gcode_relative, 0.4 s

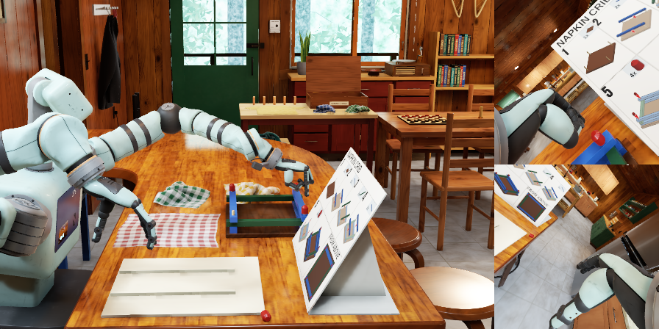R 360 -440 1242, 0 0 -100, 98 -17 0, 81, tips 13 -10 103, 18 89 104, 3 90 105. L 712 234 1123, 33 -9 -94, -94 -1 -33, 0, tips 20 -39 70, 14 -43 105, 5 -37 63. Base. Camera 596 -1439 1626, -3 97 -24, 100 3 0

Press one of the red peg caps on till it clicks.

T2 G91 G1 X-2.7 Y2.8 Z-20.2
T2 M100 (thumb) -1.3 2.0 -1.5
